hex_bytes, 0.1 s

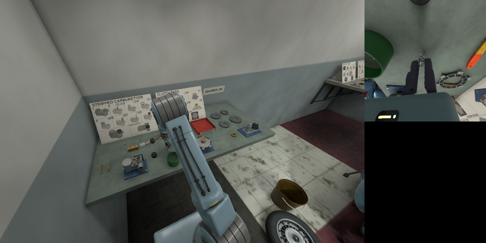R -103 619 567, 0 100 1, -68 -1 73, 13. Camera 1468, 0 60 80, 100 0 0

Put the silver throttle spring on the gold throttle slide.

85980078C826800772FFF
